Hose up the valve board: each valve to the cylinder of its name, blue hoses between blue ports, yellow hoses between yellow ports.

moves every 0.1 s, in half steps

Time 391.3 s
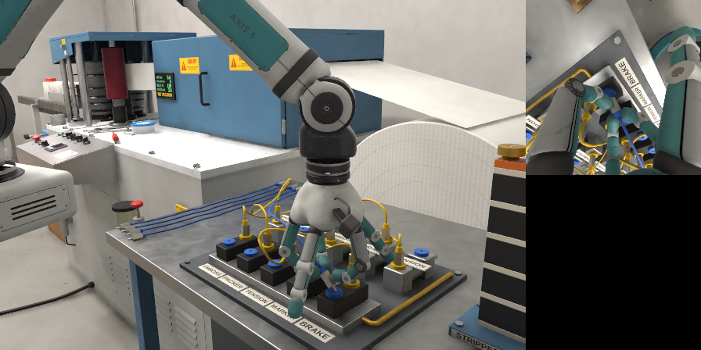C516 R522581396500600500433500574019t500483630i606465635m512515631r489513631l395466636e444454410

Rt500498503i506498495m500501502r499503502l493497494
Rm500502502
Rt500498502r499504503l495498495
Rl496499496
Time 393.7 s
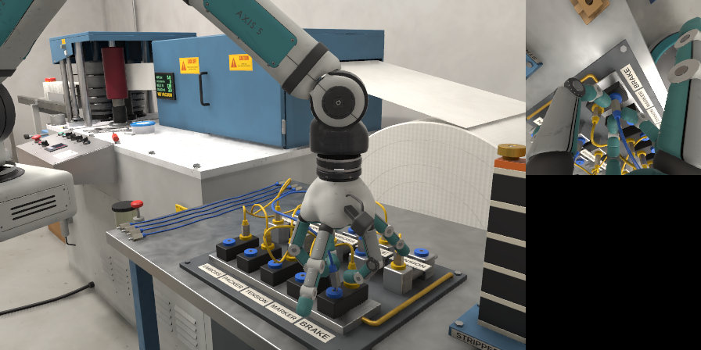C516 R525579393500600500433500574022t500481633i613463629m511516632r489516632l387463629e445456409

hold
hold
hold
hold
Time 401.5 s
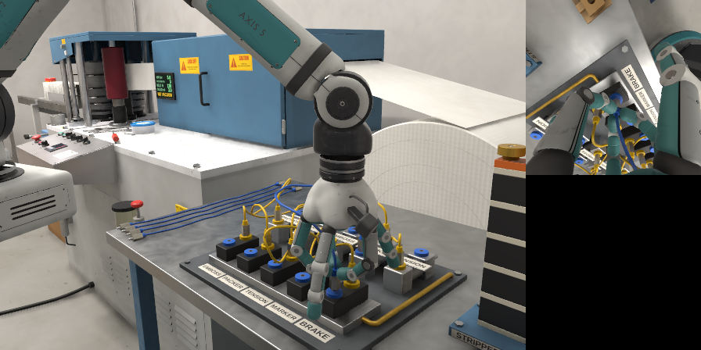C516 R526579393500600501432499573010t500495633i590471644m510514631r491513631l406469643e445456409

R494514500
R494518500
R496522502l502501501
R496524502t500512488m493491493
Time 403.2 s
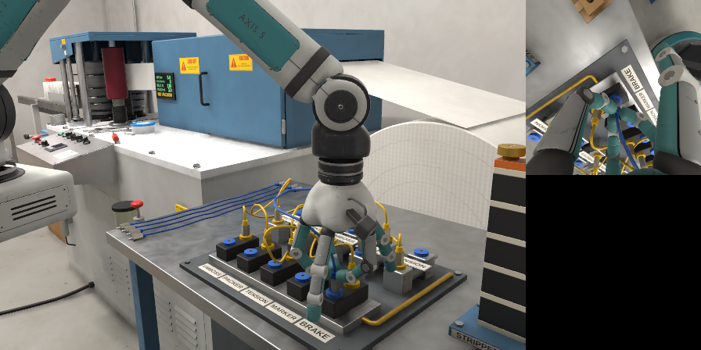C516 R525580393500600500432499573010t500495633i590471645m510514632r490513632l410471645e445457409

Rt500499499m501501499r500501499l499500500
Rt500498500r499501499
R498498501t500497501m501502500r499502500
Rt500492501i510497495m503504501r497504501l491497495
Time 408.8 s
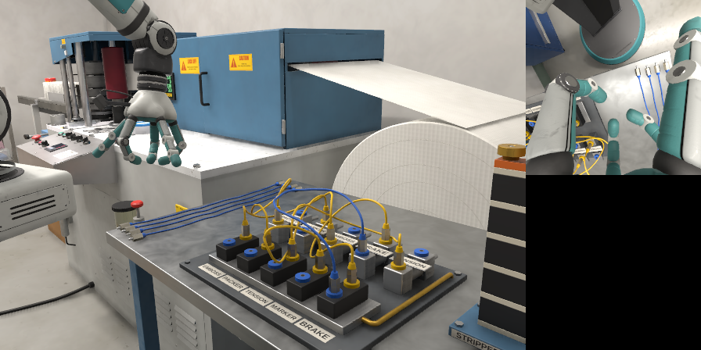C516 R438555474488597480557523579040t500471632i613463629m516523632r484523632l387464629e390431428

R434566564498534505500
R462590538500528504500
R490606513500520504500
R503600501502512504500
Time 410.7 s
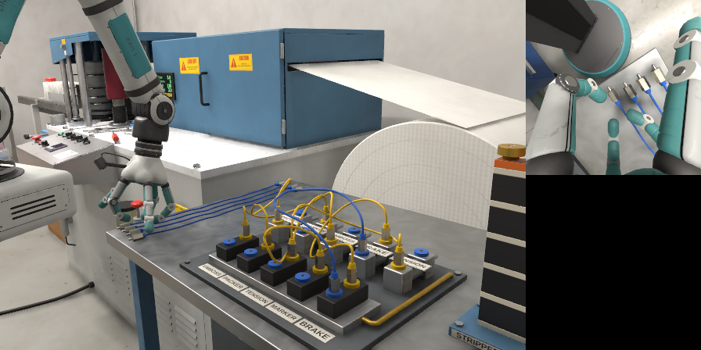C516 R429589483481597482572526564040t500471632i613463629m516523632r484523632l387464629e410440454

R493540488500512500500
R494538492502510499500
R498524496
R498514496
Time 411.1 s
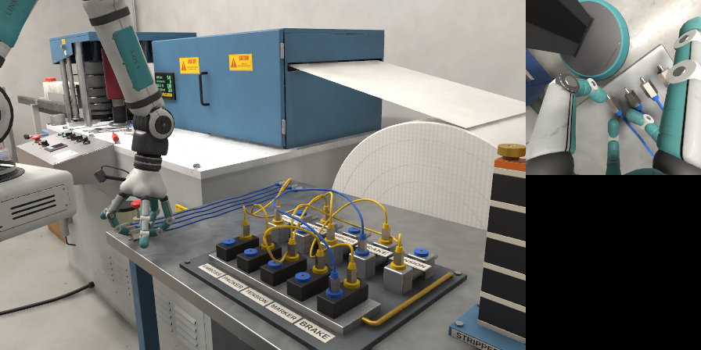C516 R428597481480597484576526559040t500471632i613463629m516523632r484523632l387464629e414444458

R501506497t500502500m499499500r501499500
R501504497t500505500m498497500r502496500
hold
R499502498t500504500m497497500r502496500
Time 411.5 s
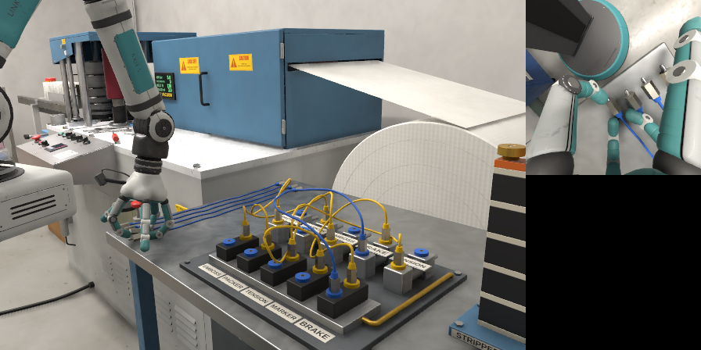C516 R429598481480597484576525559034t500475632i613463629m515521632r485520632l387464629e414444459

Rt500504500m497497500r503497500
Rt500504500m497497500r503497500
Rt500504500m497497500r503497500
R498494496t500504500m497497500r503496500
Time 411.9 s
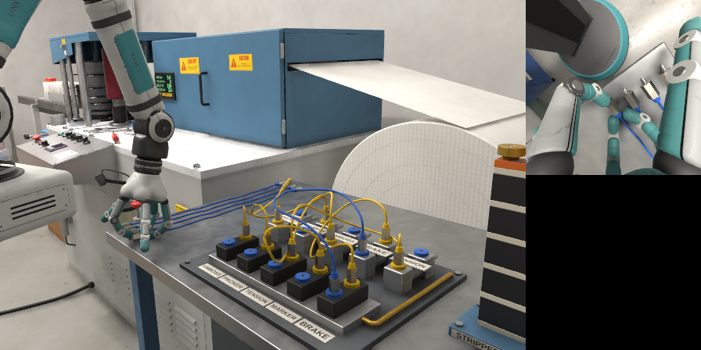C516 R429598481480597484576525559026t500480632i613463629m513518632r488517632l387464629e414445459

R498484496t500504500m498497500r503496500
R499468498t500498500m499499500r501498500
R499456498t500502499m499498499r501499499l501500500
R501456497t500504497i497501503m498497497r502497497l503501503
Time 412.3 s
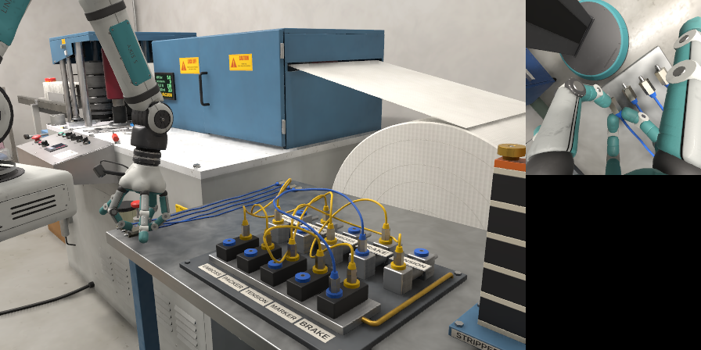C516 R428592481480597484576525559022t500481632i613463629m512516633r489514633l388464630e411441454

R501464497t500506497i494502506m497496497r503497497l506502505
R499480498l506502505
Ri493502506m496496497r504497497l506502505
Ri494502505l506502505
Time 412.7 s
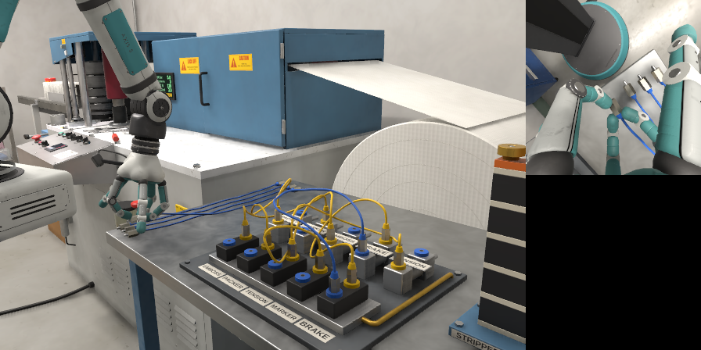C516 R428587481480597484576525559020t500483632i607465634m513515632r489514632l394466635e408439451

R502498499i494502505m495497497l506502505
Ri495502504l506502504
Rl506502504
R501494497
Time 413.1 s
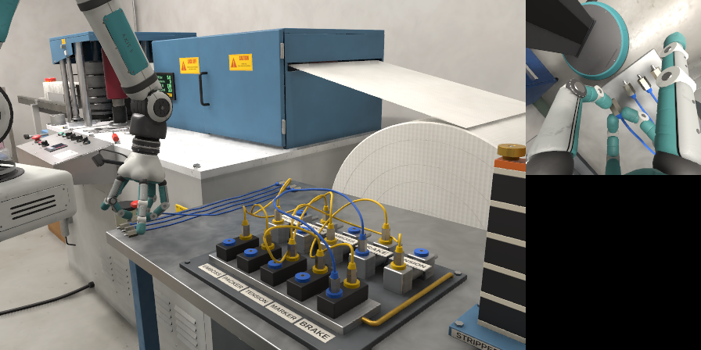C516 R428587481480597484576525559020t500483632i601467639m513515632r489514632l401468640e408439451

R507474497502498499500t500505497r505496497l505501503
R514448496503496497500i499500501
R518426497503492492500m494497497l504501502
R523412497507490491500r505496496
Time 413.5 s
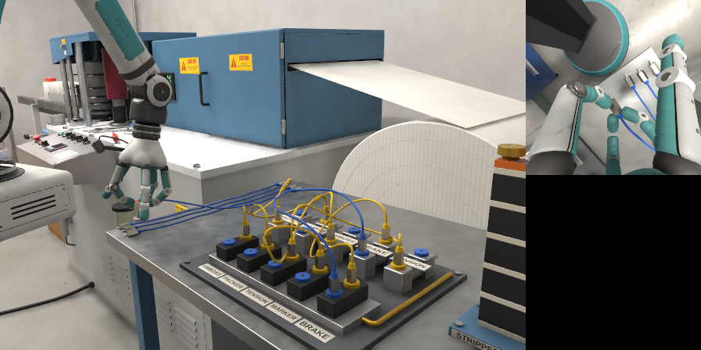C516 R431577481484598485575522562020t500483632i599468640m513515633r489514633l405469643e402435443

R525408498509490490500
R525406498508490488500l503501501
R525406498508488488500
R527408497510486487500
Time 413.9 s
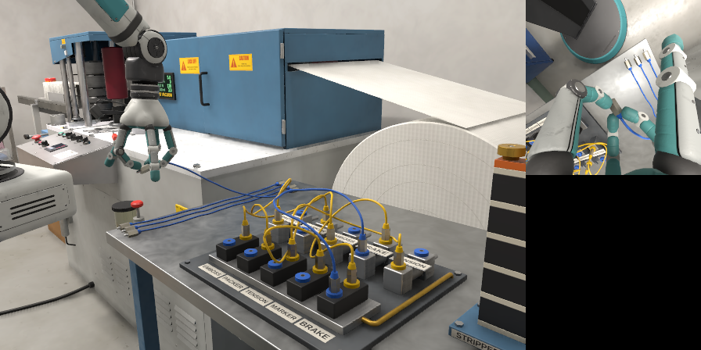C516 R437556481493599491571511570020t500483632i599468640m513515633r489514633l409470644e388431427

R536414492512486486500l502501501
R547422487512486486500
R567442483512486486500
R581464477514486486500
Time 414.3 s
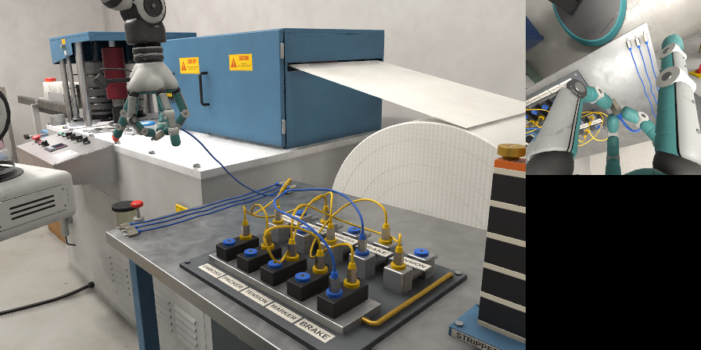C516 R448539479504600501563497578020t500483632i599468640m513515633r489514633l410471645e379431417

R588484472515486485500
R592496470515484485500
R591504469515484485500m493497496
R591506469515486485500
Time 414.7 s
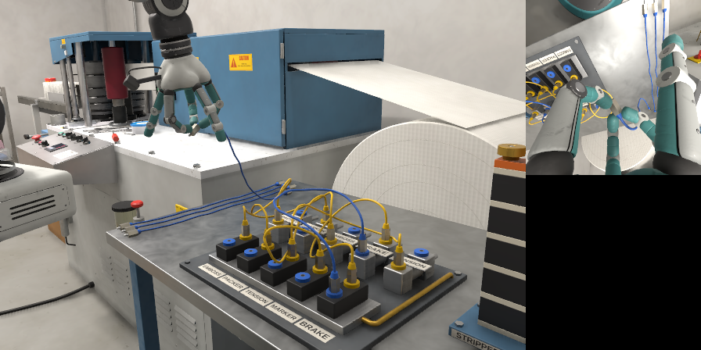C516 R468538473514598514552481583020t500483632i599468640m513516633r489514633l410471645e381430420

R591504469516486487500
R591504469516486487500
R593504468516486487500
R591504469517486489500
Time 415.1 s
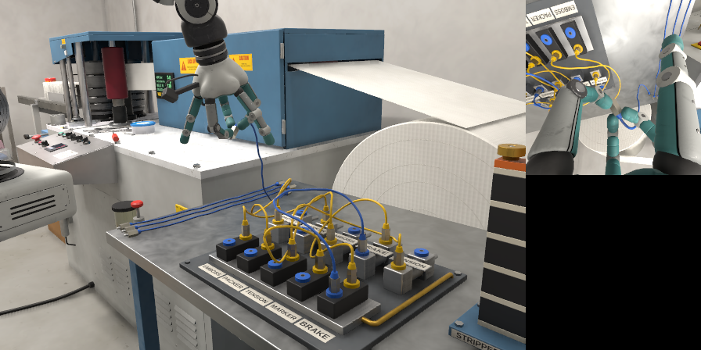C516 R489538467520594528540466585020t500483632i599468640m512516633r489514633l410471645e391431424

R591506469517488489500
R591506469517488489500
R587514470516488491500t500504497m493498496r506496495
R582528472514488492500
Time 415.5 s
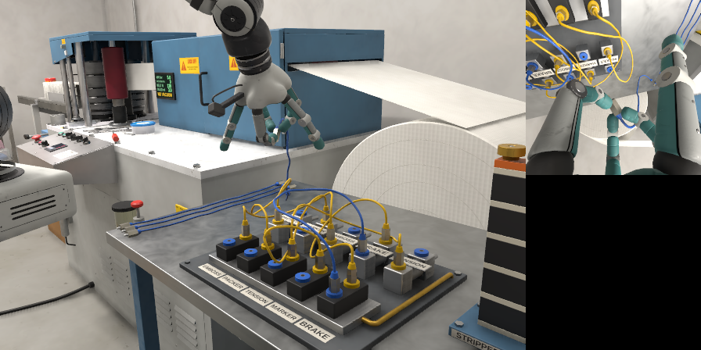C516 R509540461523588542529453583020t500483632i599468640m512516633r489514633l410471645e407434424

R564554478512490493500
R541574485513492495500
R520580492511494495500
R505574496508494494500
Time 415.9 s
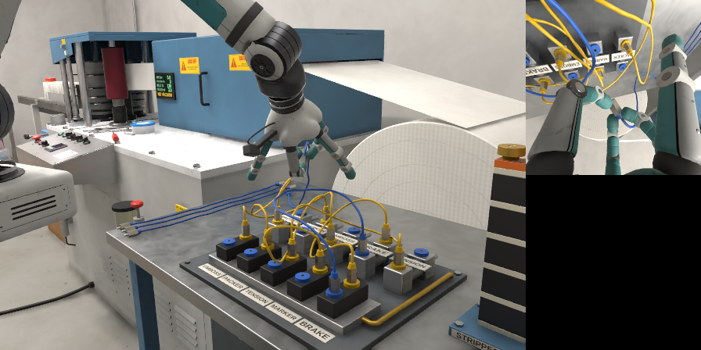C516 R520555457523582552522444580020t500483632i599468640m512516633r488514633l410471645e425441423

R497558499
R496540500t500505496m496495496r505495496
R496520500502500499500
hold
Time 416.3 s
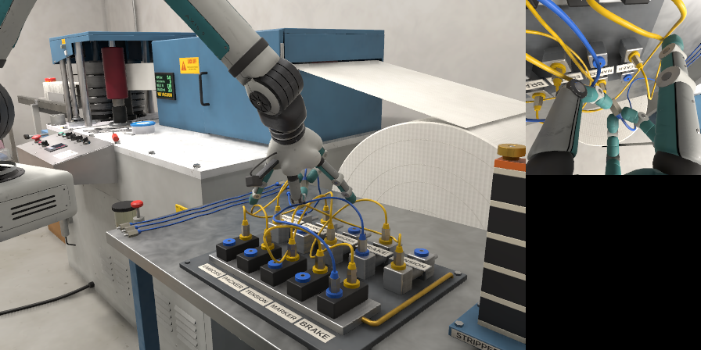C516 R520565457524581554520441579020t500483632i599468640m512515633r489514633l410471645e431444422

hold
hold
R498498501
hold
R496498502
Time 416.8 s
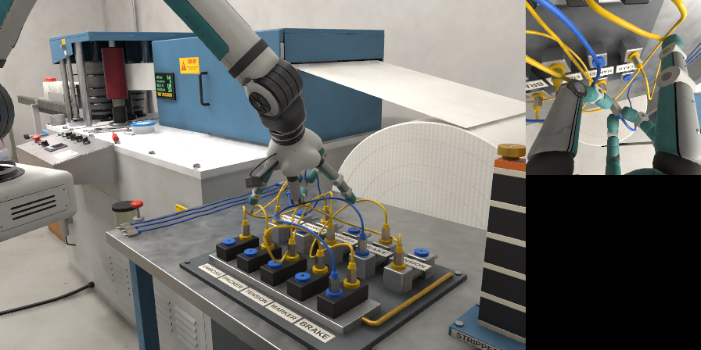C516 R520565457524581554520441579020t500483632i599468640m513515633r489514632l410471645e431444422

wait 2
R498498501
hold
R498500501
R497510503
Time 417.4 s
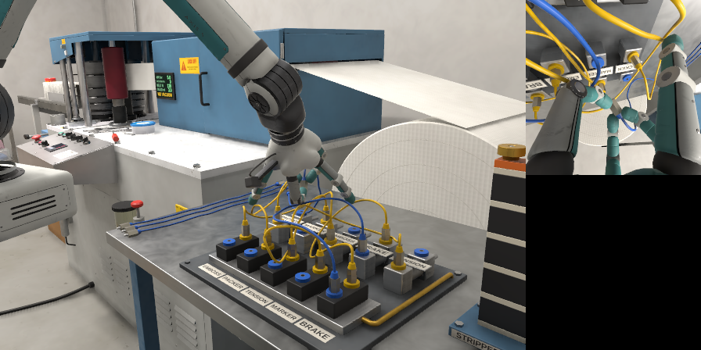C516 R520565458524581554520441579020t500483632i599468640m513515633r489514632l410471645e431444422

R497522508499500498500
R498540505
R498554501
R499554498
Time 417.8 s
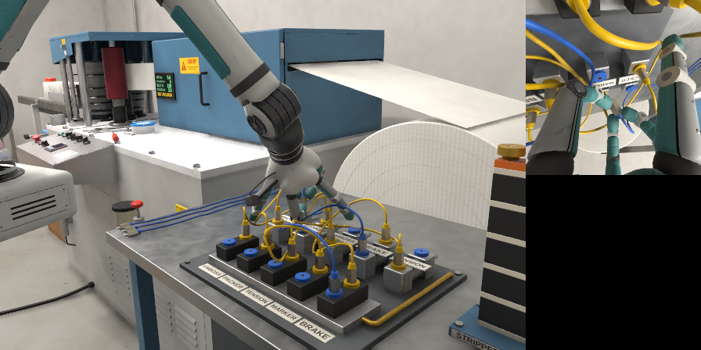C516 R519575459524581554519441579020t500483632i599468640m513515633r489514632l410471645e436447423

R499544498
R498528494
R494512490
R494506492
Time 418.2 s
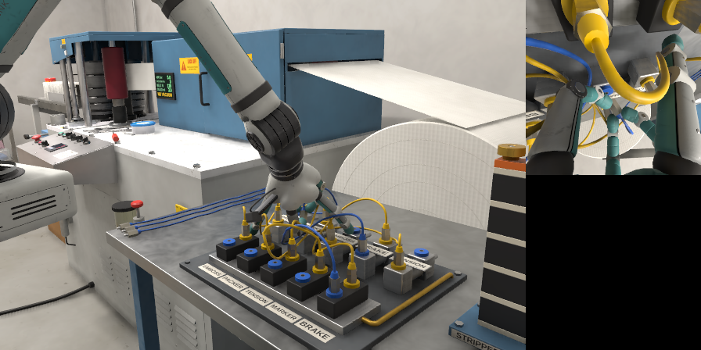C516 R519580457524581554519442579020t500483632i599468640m513515633r489514632l410472645e440450423

R497506497
R498506496
R498506496
R497504497
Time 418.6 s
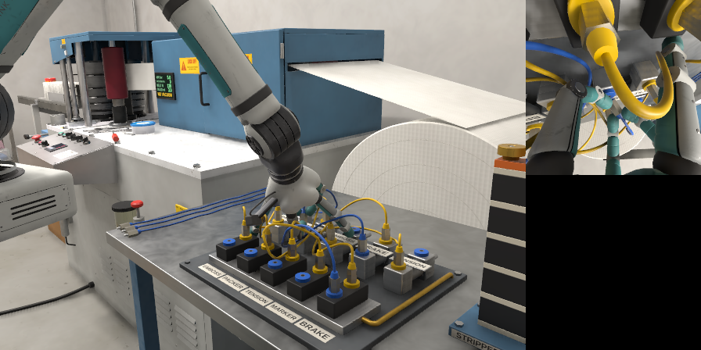C516 R519582457524581554519442579020t500484632i599468640m513516633r489515633l410472645e441451422

R497504497
R496504495
R495504493
R495504493
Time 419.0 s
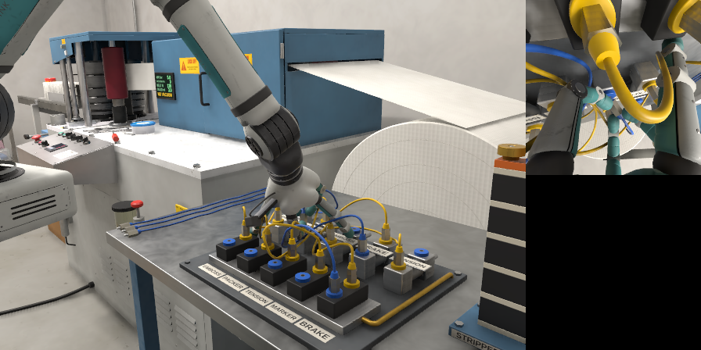C516 R519582457524581554519441579021t500485631i599468640m513516633r489516633l410472645e441451422

R495504493
R494504492t500503498m495495496r504494496
R494502492
R494500492498500501500
R494500492496500502500
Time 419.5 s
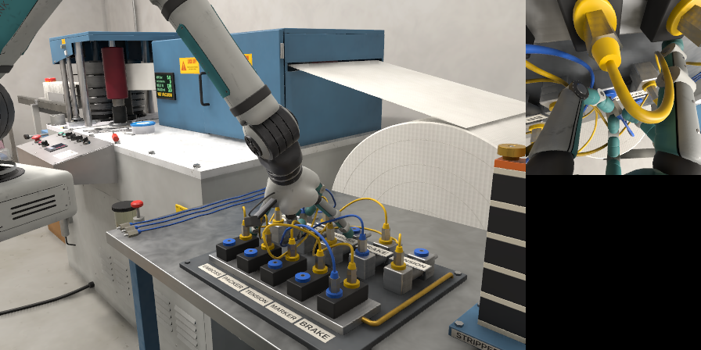C516 R519581456524581554519442579019t500488629i599468641m513517633r488516633l410472645e441451422

R495500493493500503500
R495502493493500503500i500500499
Ri501499499
Rt500499501i501499499m496496498r504495497l499499499
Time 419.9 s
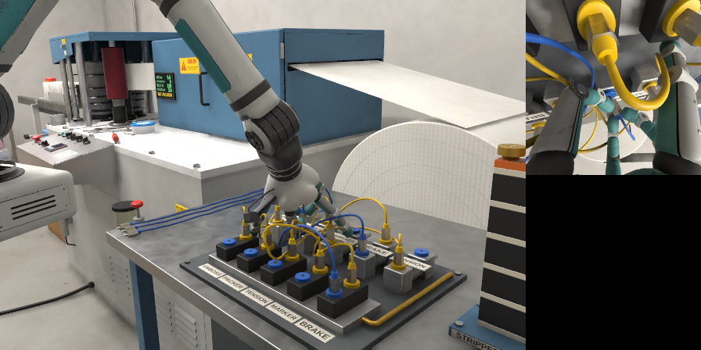C516 R518581455524583551520445581019t500488629i597469642m512516633r488516633l410472645e440450422

R499498498500500500500i498500501m496495497r505494496
Rt500501500
Rm496495497r505494496
Ri497500501l501500501
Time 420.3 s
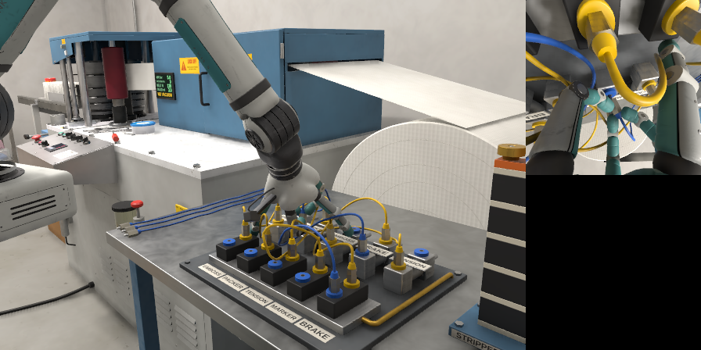C516 R519581455524583551520445581017t500488629i595469643m512515632r488514633l410471644e439450422

Ri497501501m495496497
Ri497501501m495496497
Ri497501501
Ri497501501
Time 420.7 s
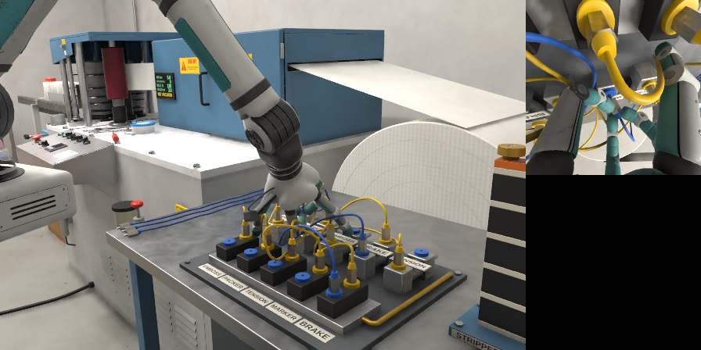C516 R519580456524583551520445581016t500489629i591471644m512514632r488514633l411471645e439450422

hold
hold
hold
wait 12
R498506494496500502500
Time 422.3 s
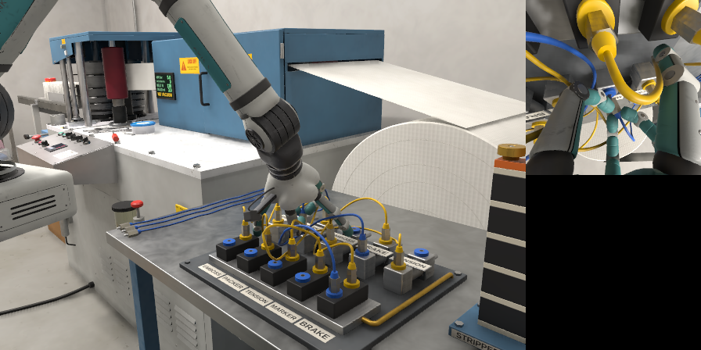C516 R519580455523583551520445581016t500489629i589471645m512515632r488514633l411471645e439450422

R495510493493500503500t500503498i501500500m494494496r507493495l499500499
R495508493484500504500t500504498m493493495r508492494
R496504495477500507500t500504497m493492494l500500499
R497502499470498512500t500502499i499500500m493491494r508490493l501500500
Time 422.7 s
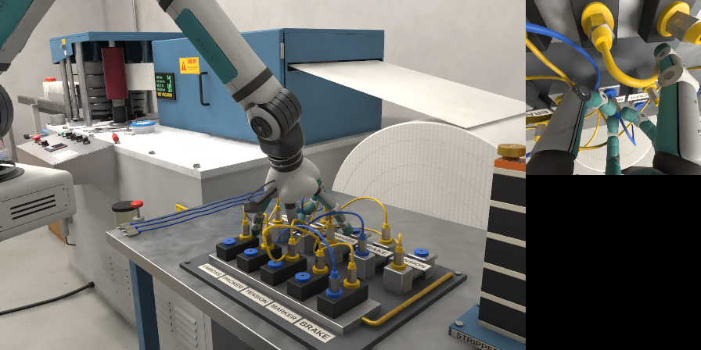C516 R518580455520590540521456587014t500492627i590471645m512515632r488515633l411471645e438449425

R499502503468496516500
R500502500470498517500
R501500497472498516500t500501500
R501500497474498515500
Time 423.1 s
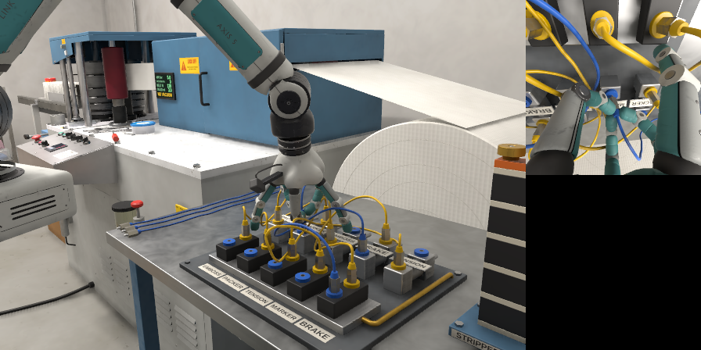C516 R518579455508598520523479595011t500491628i589471645m511511630r489511632l411471645e438450430

R501500497474498515500
R501500497474500511500t500503498
R500502496477500507500t500504497
R498502496486500504500r508494495
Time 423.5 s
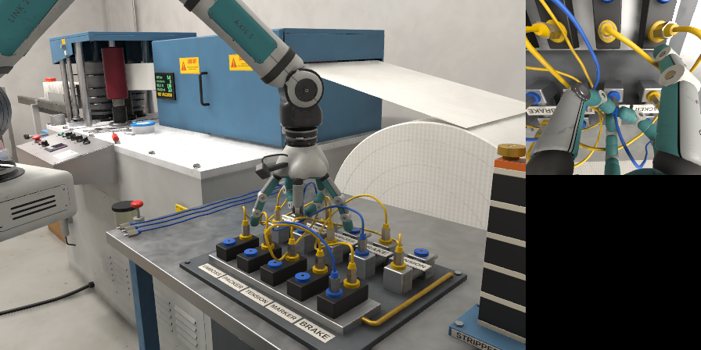C516 R518579454501600503524497597010t500490630i589471645m510510629r489510632l411471645e441452434

R499502498494500500500m494496498
hold
Rt500505496
R497504497m494496497
hold
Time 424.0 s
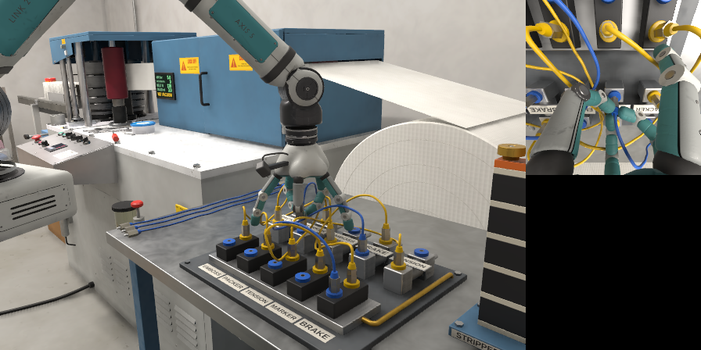C516 R519579454501600502524498597010t500490630i589471645m510510630r489510632l411471645e441452435

hold
hold
hold
hold
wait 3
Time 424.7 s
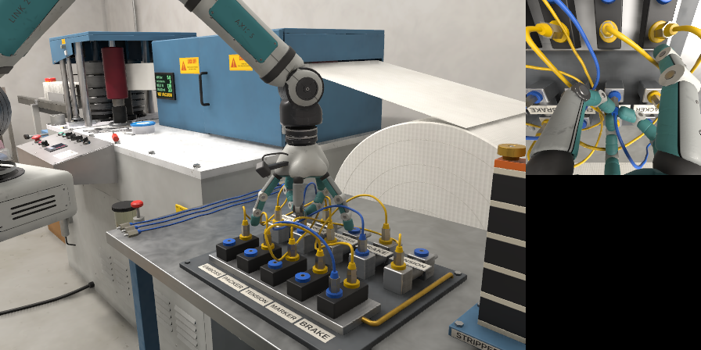C516 R518579454501600502524498597010t500490630i589471645m510510630r489510633l411471645e441452435

R497504499498500501500
R497504499496500502500t500509492i501500500m492492494r510491490l499499500
R497506499t500511491m491491493r511490489
R497510497
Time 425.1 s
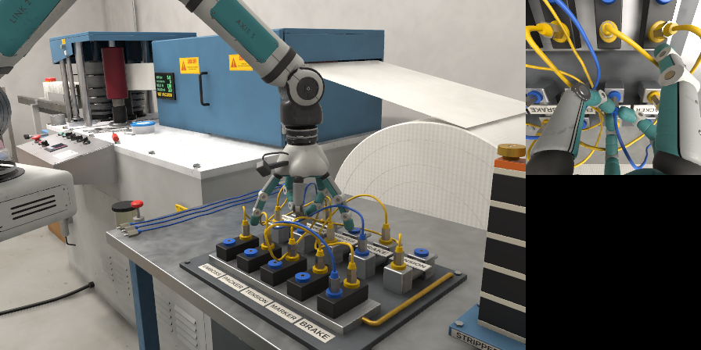C516 R519579454501600500524500597010t500490630i590471645m510510630r489510633l410470645e441453435

R497514497i499500501l501500500
R495520498
R494524496m491491493
R494524496
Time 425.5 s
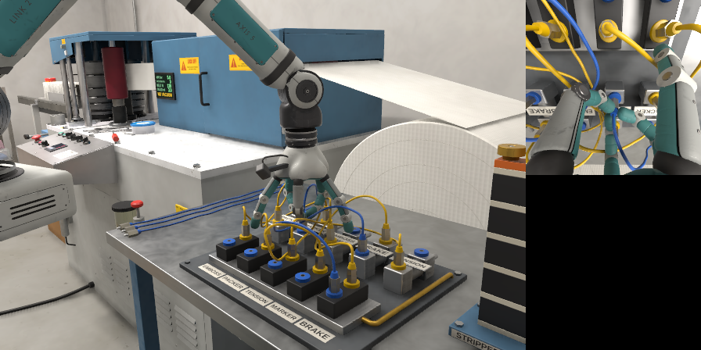C516 R519580454501600501524499597010t500490630i589471645m509510628r488509632l411471645e441453435

R494526496
R495530498
hold
hold
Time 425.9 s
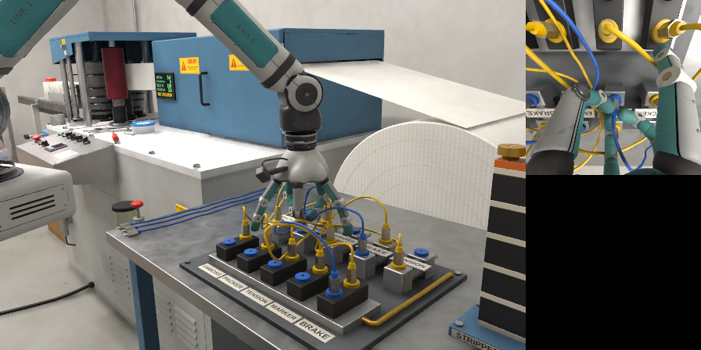C516 R518582454501600501524499597010t500490629i589471645m509511627r487509633l411471645e442454436

hold
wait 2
R497510497
R497502499500500500500
R499500498
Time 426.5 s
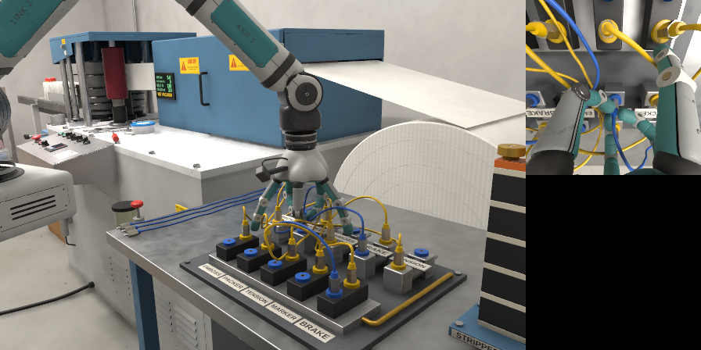C516 R518581454502600501524499597010t500490630i589471645m509510628r487508633l411471645e441453435

R499498498m492491495l499500500
R499498498t500503495i506498497m496497498r507496493l494498497
Rt500488501i516495490m505508503r498508499l485495492
Rt500478504i517494489m510517506r491517502l481494489
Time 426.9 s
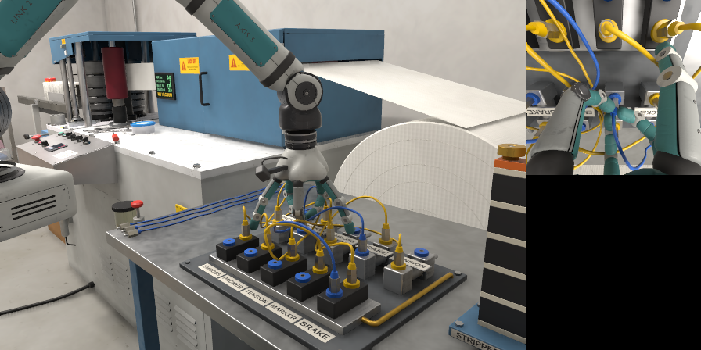C516 R519581454502600501524499597010t500489629i594469643m509510629r488509632l406469642e441453435

Rt500476506m512519506r490519503l484495489
Rt500485504i510496492m511517506r491519504l488497491
Rt500494501i511495492m505507502r494515502l493498494
Ri511494491m501501500r496512501
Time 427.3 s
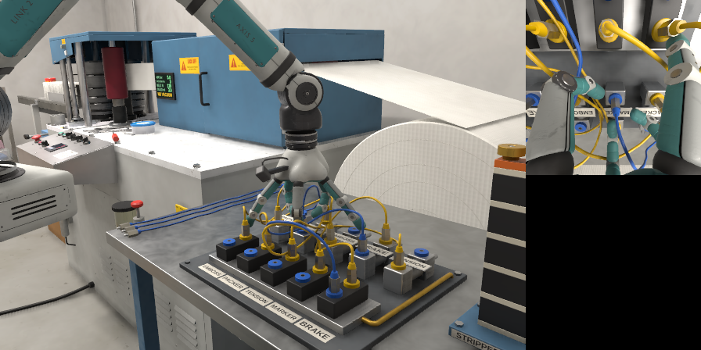C516 R519581454502600501524499597053t500466635i604468636m521529635r479527635l389464631e441453435

R497496499i510494491r497509501
Ri510493489r498506501
R500496500i509493490r499504501
R501494502498498501500i506495492r500502501
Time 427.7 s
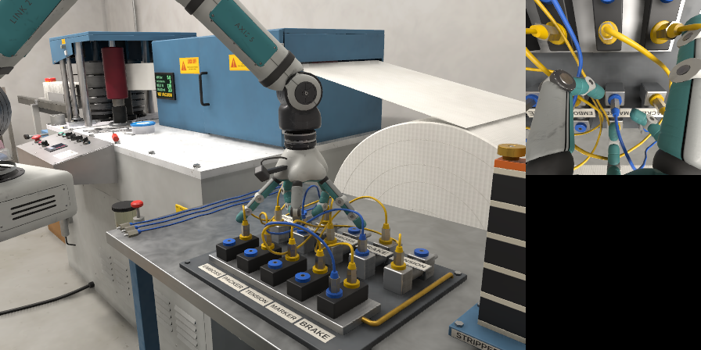C516 R518581454502600501524499597055t500466635i615462627m520528635r478532635l387463629e441453435

R499490503i504497495r500501501
R499488503i502499497r500500501
R498486501r500500501
R498478501i502500498r500500501
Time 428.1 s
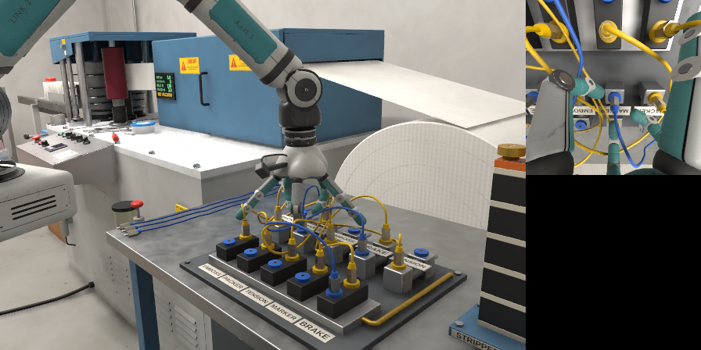C516 R518579454502600500524500597054t500466635i615461626m520528635r479530635l387463629e440452435

R498470501500500504500i502500498r500500501
R498470501i503500498
R498474501i504500496r500499500
R496472500r501498499
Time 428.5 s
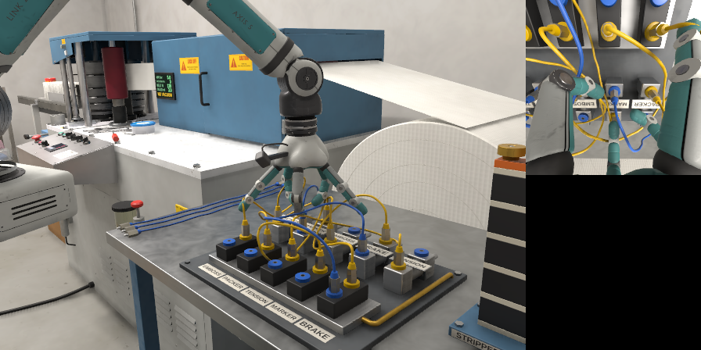C516 R519574455502600500524500597054t500466635i611463631m520528635r479530636l387463629e438450435

R496470500r501497499
R497462499i509498492
R497454499
R497444499
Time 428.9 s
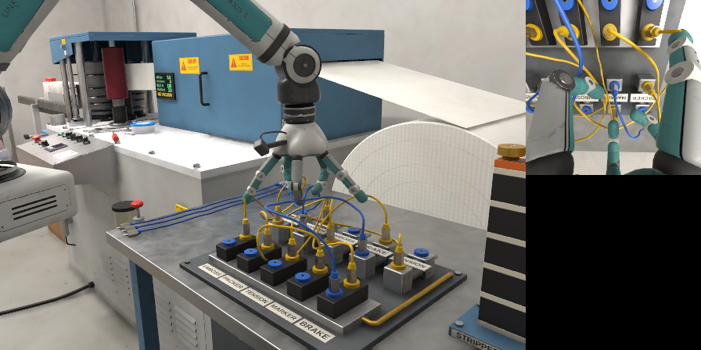C516 R519568455503600500524499597052t500466635i605467636m520528635r480528635l387463629e435448434

R497434499t500502498i512496489m499498498r501499498
R497436497t500505498i501499498m497496498r503496498
R497436499i499499500m497496498r503496498
R497442499
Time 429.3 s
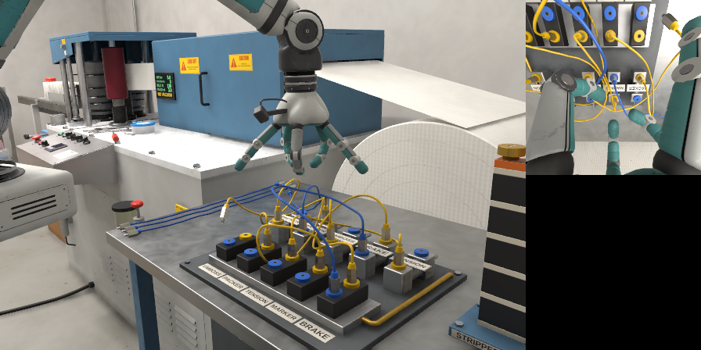C516 R518553455501600500524500597045t500470633i614464628m518525633r482525633l387463629e430444433

R497452499i499500501
R497472499t500498501m499499499r501498499
Rt500503498i498501502m496495497r504494496l502501502
Rt500499500i500500501m499500500r500499500l500500499
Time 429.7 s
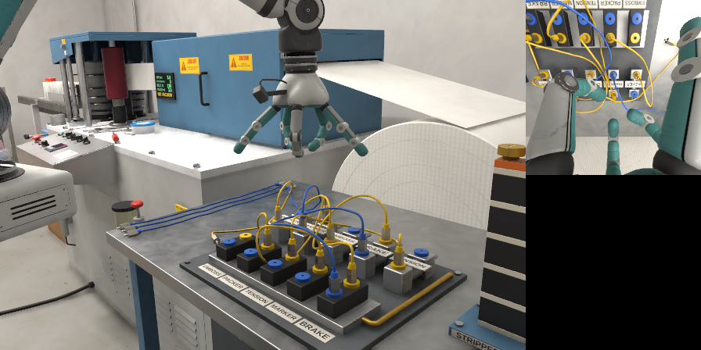C516 R518547455500600500524500597041t500470633i613463629m517523632r484522632l387463629e428443432

Rt500502498m499499499r501499499l501500500
Rt500500501m502502502r498503502l499499499
Rm501501501r499502501
Rt500500501
